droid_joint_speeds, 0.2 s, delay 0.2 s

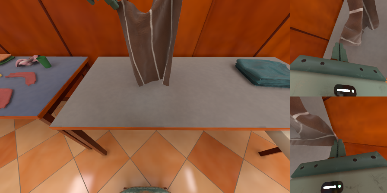R joints 132 19 -73 76 96 -109 0, 684 -112 1245, 83 -3 -55, 55 -3 83, 2. L joints 120 30 -62 85 106 -97 -4, 662 104 1190, 67 -38 -64, -73 -17 -66, 2. Torso joints 190. Base. Head 0 48. Camera 215 0 1220, 67 0 -74, 0 -100 0

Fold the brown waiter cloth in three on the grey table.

[-0.05, 0.02, 0.03, -0.08, -0.03, 0.08, -0.15, 0.98, 0.17, -0.19, -0.14, -0.24, -0.24, -0.18, -0.09, 0.96, 0.000, 0.000, 0.000, 0.00, 0.00, 0.00]
